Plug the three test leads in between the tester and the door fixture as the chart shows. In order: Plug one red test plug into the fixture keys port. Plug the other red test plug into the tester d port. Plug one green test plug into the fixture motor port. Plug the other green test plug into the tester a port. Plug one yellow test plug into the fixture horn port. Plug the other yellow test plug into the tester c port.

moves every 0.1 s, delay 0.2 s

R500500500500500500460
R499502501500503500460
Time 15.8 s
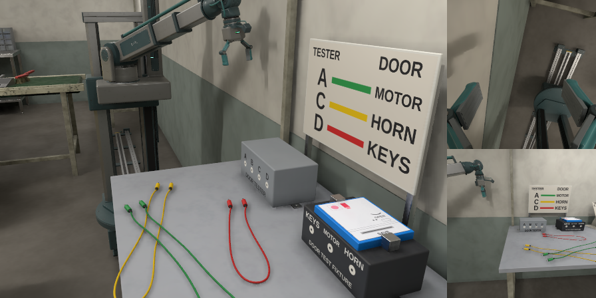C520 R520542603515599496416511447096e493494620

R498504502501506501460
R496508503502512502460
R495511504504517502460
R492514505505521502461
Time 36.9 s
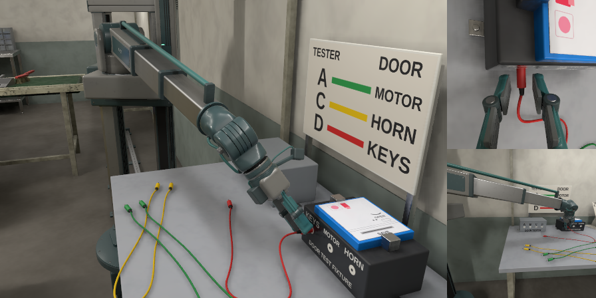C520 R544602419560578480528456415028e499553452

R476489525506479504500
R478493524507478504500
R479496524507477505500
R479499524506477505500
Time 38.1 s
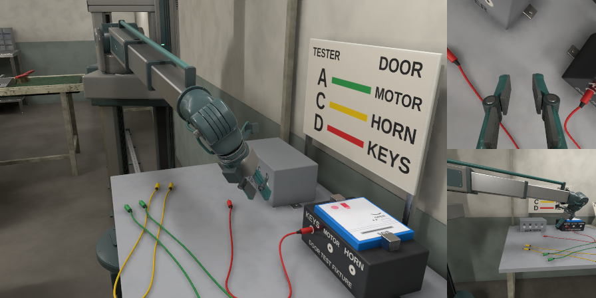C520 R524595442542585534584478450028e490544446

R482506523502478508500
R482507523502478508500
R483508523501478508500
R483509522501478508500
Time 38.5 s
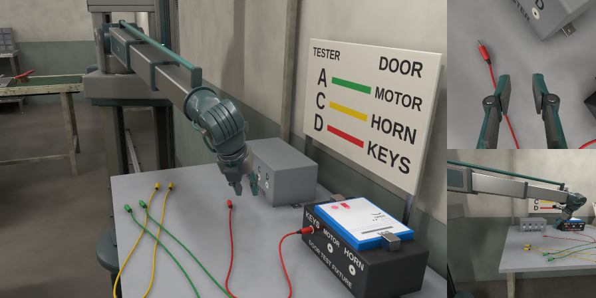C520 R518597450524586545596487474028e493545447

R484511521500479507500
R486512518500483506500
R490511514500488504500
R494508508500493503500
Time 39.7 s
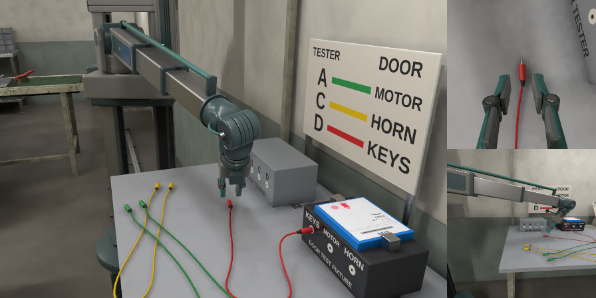C520 R509605463494587550599500511028e501552456

R500518502
hold
hold
hold
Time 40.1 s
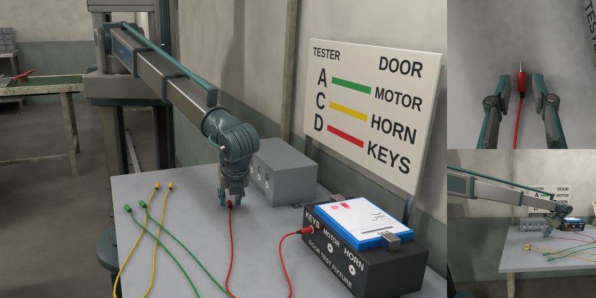C520 R509613466494587550599500512028e501559459

R500501499500500500472
hold
hold
hold
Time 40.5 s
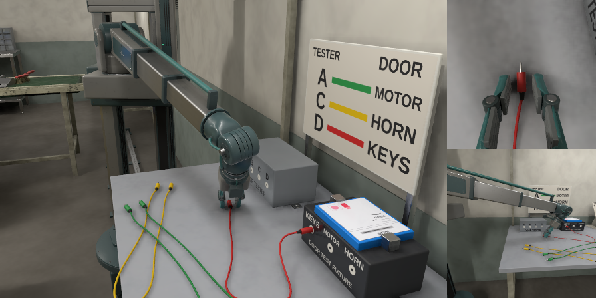C520 R509614466494587550599500512028e501560459

hold
hold
hold
hold
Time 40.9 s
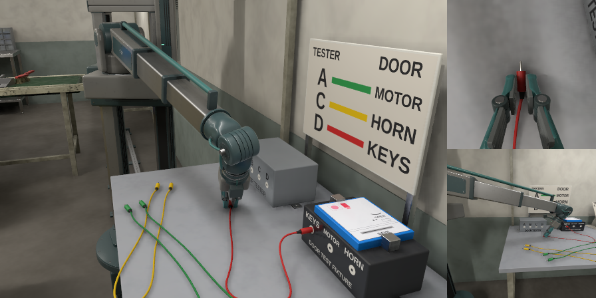C520 R509614465494586550599500512011e501560458

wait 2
R500489501500503500500
R500478501500507500500
R502468502500512498500
R503467503500517496500
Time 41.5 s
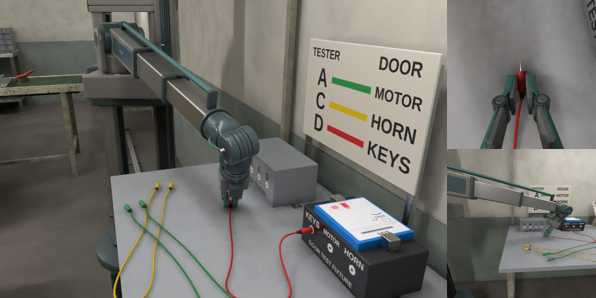C520 R509613465494586550599500511011e501559458

R505472503500520494500
R505478503500522493500
R505485503500523493500
R505488503499523493500
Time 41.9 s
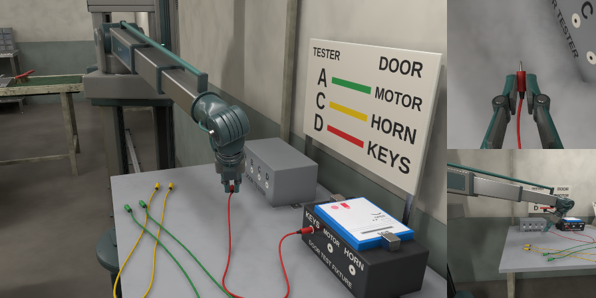C520 R510602466508587549600496491011e495550460

R506491503499523493500
R506492503498523494500
R505494503498523494500
R505495503497523494500
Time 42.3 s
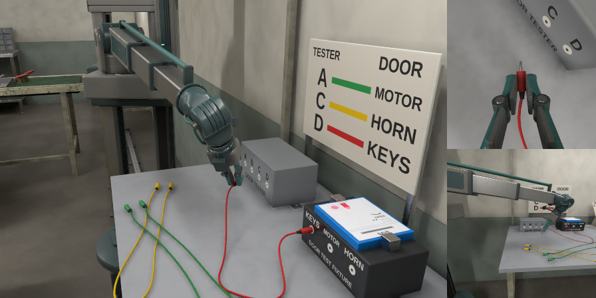C520 R512598467527586544593488465011e487546464

R505497503497523494500
R505499503496523494500
R505501502496523494500
R505502502495523495500
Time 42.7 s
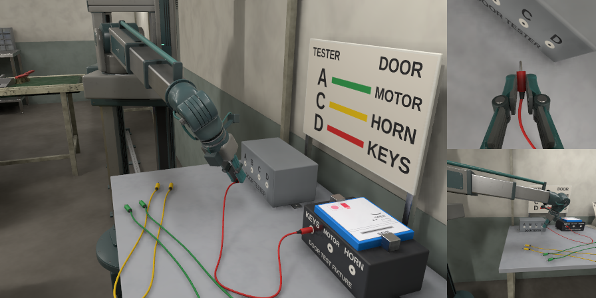C520 R514597468543585531579481442011e480545472

R505503502495523495500
R506505503495523496500
R506507503495523496500
R506508503494523496500
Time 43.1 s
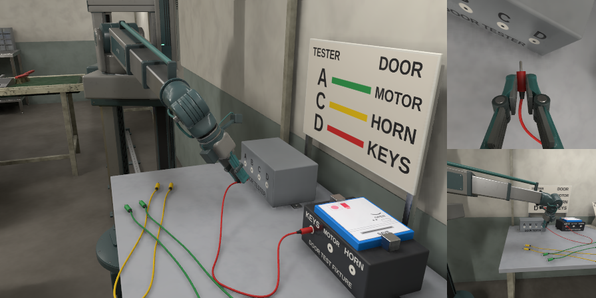C520 R516597469554583513560473425011e475546482

R506510503494522497500
R507511503494520497500
R508511504496514498500
R508509503497509499500
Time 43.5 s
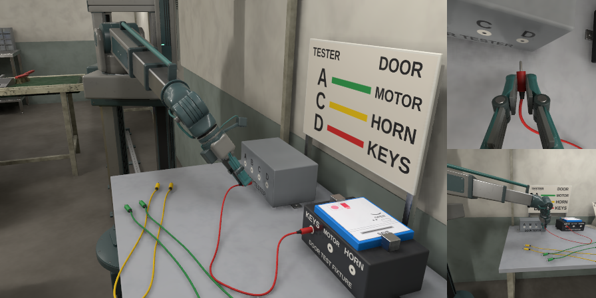C520 R518600470558581493537466414011e473549494

R505506502
hold
hold
hold
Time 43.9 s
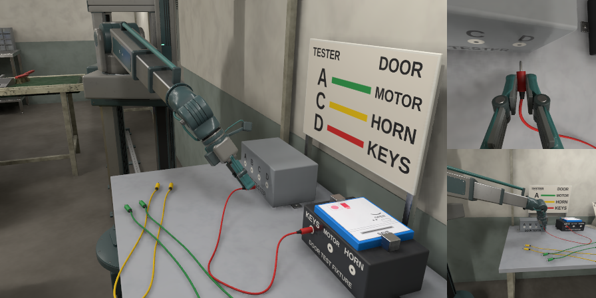C520 R520603471558580484527463411011e475552501

hold
R502500501
R504500502
R506500502
R507500502
R507500502
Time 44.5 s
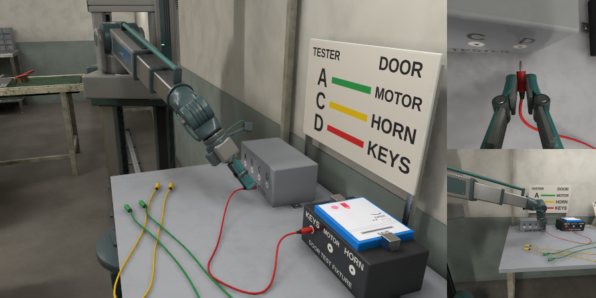C520 R521603471558580484527463411011e476552501

R507500503
R506500503
R506500503
R506500502
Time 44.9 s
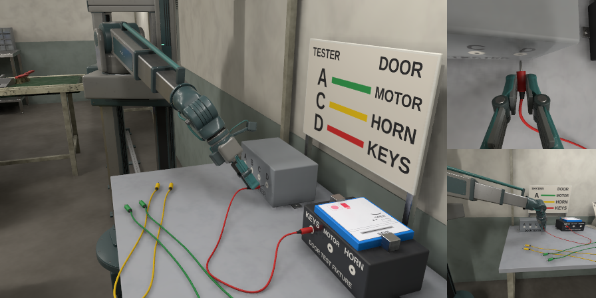C520 R524603472558580484527463411011e478552502

R507500502
R507500502
R507500503
R507500503
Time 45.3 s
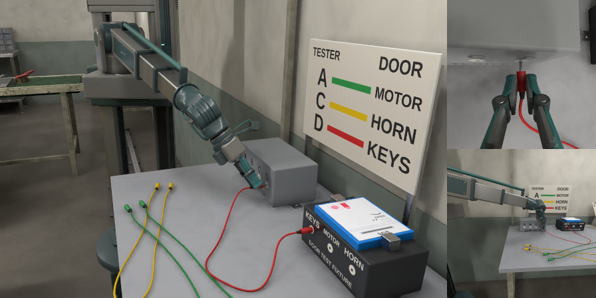C520 R526603472558580484527463411011e480552502

R508500503
R509500503
R509500503
R510500504
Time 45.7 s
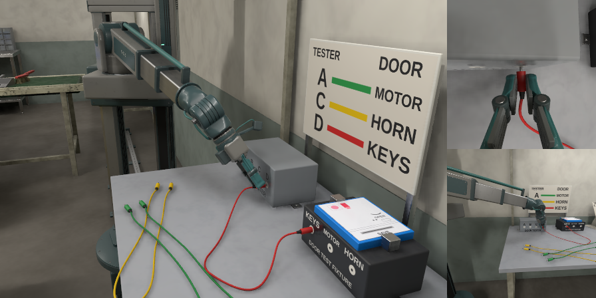C520 R527603473558580484527462411011e482552503

R511500504
R511500504
hold
hold
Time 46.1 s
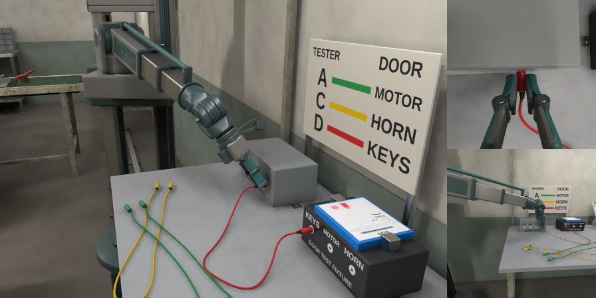C520 R529603473557581483527462411011e483552503

R502500501
R498500499
R497500499
hold
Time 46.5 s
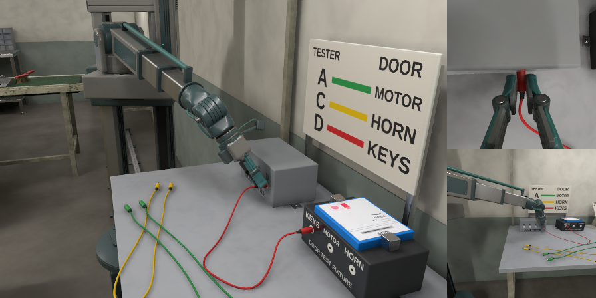C520 R529603473557581484527463411011e483552504

hold
R499500500500500500517
hold
hold
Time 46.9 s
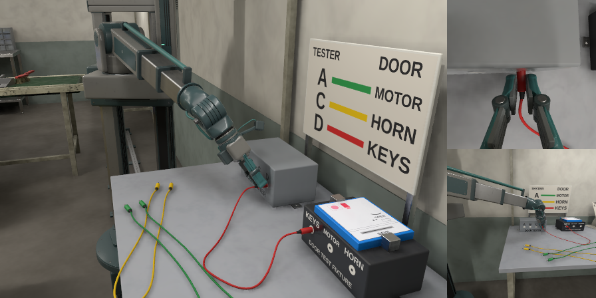C520 R529603473558580484527462411011e483552503

R499500500
hold
hold
R499498500
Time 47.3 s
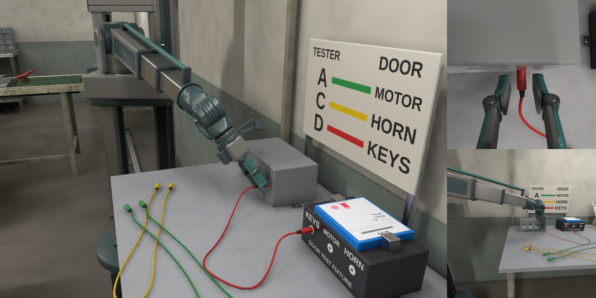C520 R528603473558580484527462411028e482552503

R494490503500497500500
R488481505501492500500
R478477504502487500500
R471479501503482501500
R467486498504479502500
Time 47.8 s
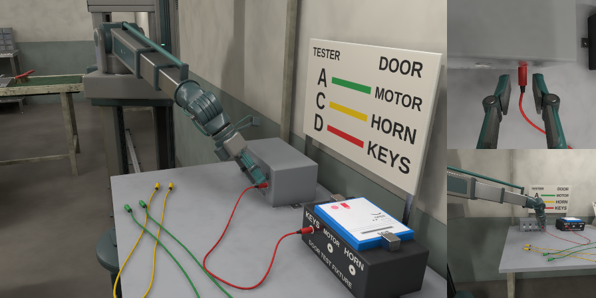C520 R526600474559580487532463413028e481550503

R466492496504477503500
R467495495504477503500
R468497495504476503500
R468499494504476504500
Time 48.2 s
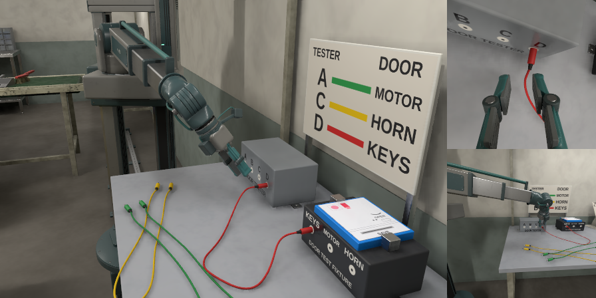C520 R515595474558581505552467421028e472545495

R468500494504476504500
R468501494503477504500
R468501494503477504500
R469501494503477505500
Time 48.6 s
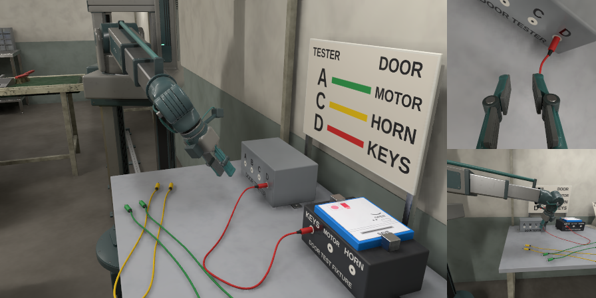C520 R504594472551583523573473438028e466543483

R469501493503476505500
R469502493502476506500
R468502493502476505500
R468503493501476506500
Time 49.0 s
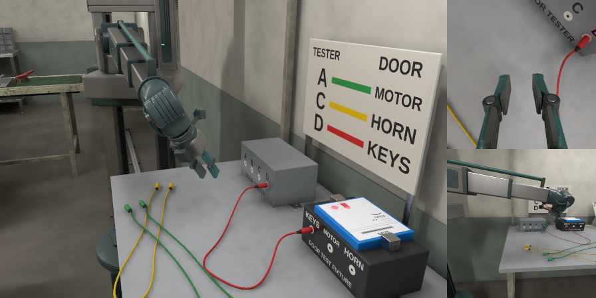C520 R493595471538584538589478459028e463543473

R469503493501476505500
R469503493501476506500
R469503493501477505500
R468504493500477506500
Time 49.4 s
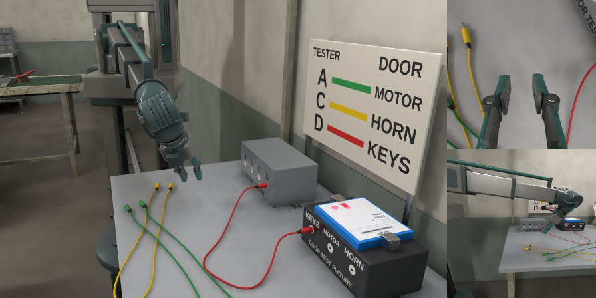C520 R482596468521585548598484486028e462543465

R468505493499477505500
R468506493499476505500
R468506492499476505500
R468507492498476506500
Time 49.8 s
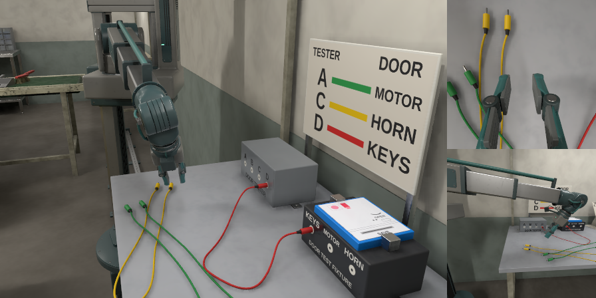C520 R471597466502586551599490512028e462544461

R469508493498477506500
R471509494498478505500
R474510495498481504500
R480509496498486503500
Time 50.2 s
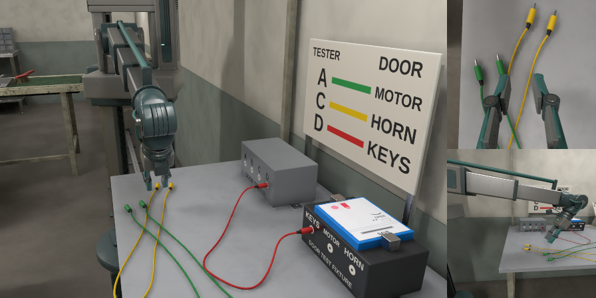C520 R461599464483587547592496539028e462546460

R487508499499491502500
R493505500499495501500
R497503500
hold
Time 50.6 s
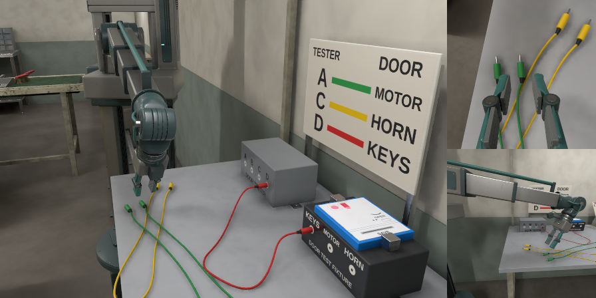C520 R454602463473587543585500553028e461549462

hold
R498507505500500500491
R495515510
R494522511
R495524508
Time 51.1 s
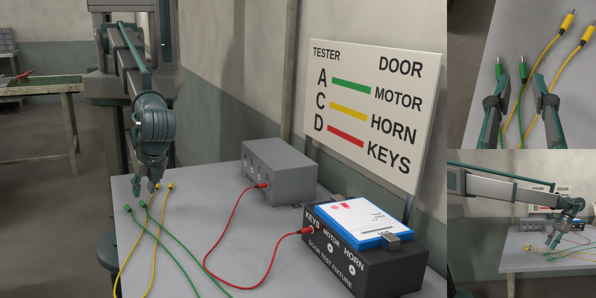C520 R454603463473587542584500554028e461550463

R498522504
R499517501
R500510500
hold
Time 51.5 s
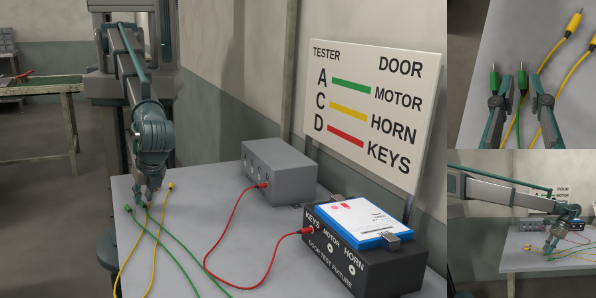C520 R452611466473587542584500554019e460556466

hold
R500501500500500500481
hold
hold
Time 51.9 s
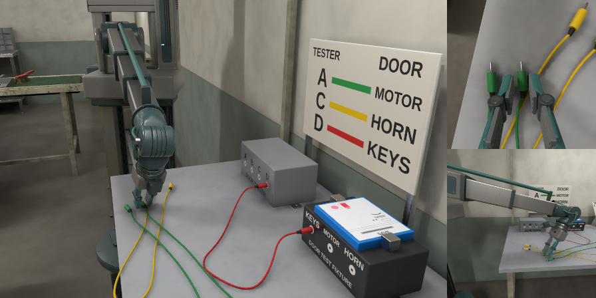C520 R452613466473587542584500554019e460558466

hold
R500501500
hold
hold
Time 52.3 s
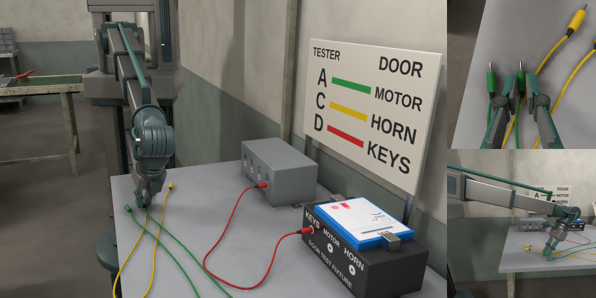C520 R452613466473587542584500554011e460558466

hold
R500489499500504500500
R503478497500508500500
R513468489501513498500
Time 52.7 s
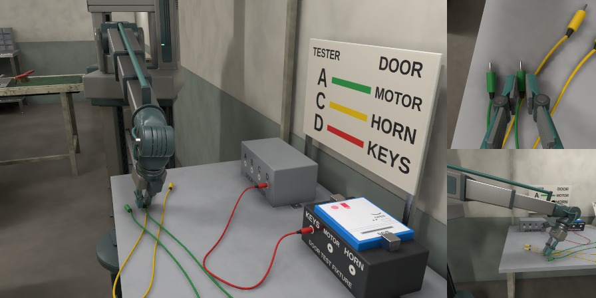C520 R452613466473587542584500554011e460558466

R524467480502517497500
R534471471502520496500
R539477466503522495500
R542481464502523494500
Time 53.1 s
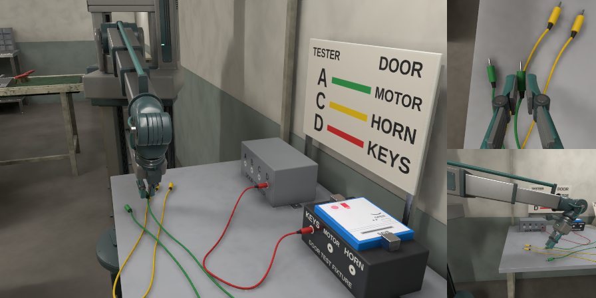C520 R457603462481587546591498541011e459551461

R542484464502524493500
R542486464501524493500
R542488465501524493500
R542489466500524494500
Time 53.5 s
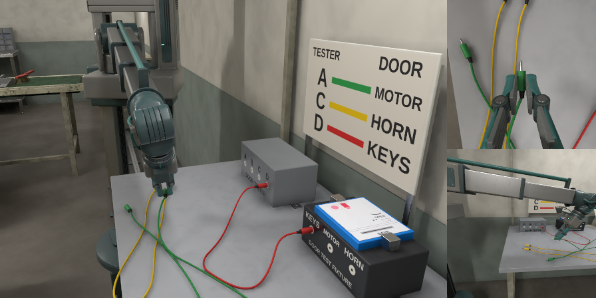C520 R471597450500586551598491515011e463545446

R542490466500524494500
R542492466499524494500
R542493466499524493500
R542495467499524493500
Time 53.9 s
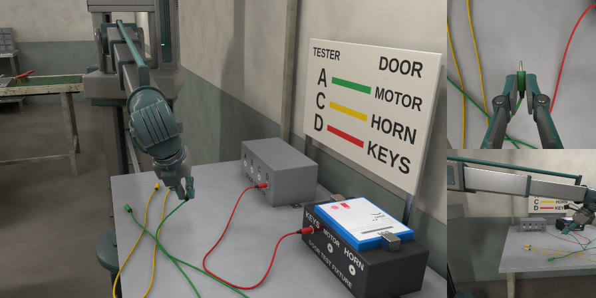C520 R485593438520585548598484487011e465542435

R542496468498524493500
R542498468497524494500
R542499469497524494500
R541501470497524495500
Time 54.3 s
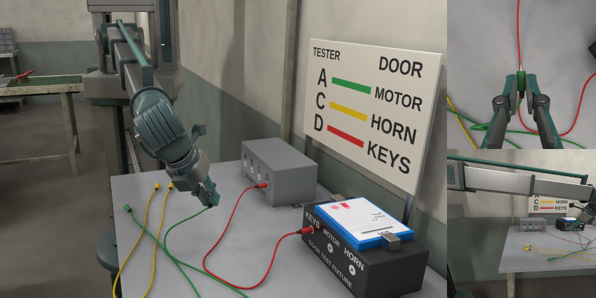C520 R499591426538584539589477461011e469541429

R541503471496524495500
R541505472496524495500
R542506473495524495500
R541508474495524495500
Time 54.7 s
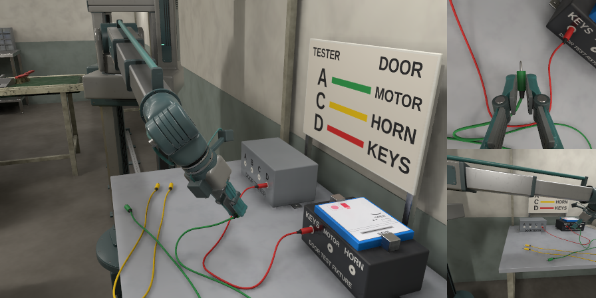C520 R512592416552582523574471439011e474542426

R541510475495524496500
R542513477494524496500
R541516478494524497500
R539519482494522497500
